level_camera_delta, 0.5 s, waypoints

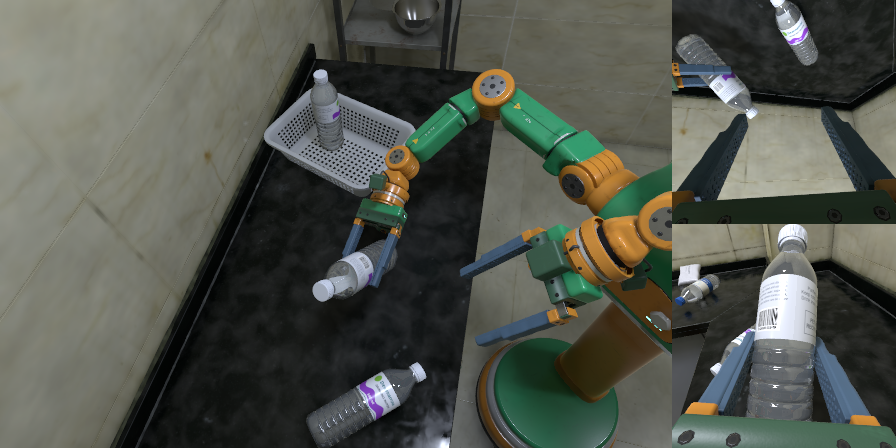R -44 737 383, -41 29 -87, -86 18 47, 57. L 118 556 239, -69 73 -2, 6 3 -100, 80. Camera 906, -9 83 56, 99 11 0

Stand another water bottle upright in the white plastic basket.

R553427399444475526488 L479482506497509517500
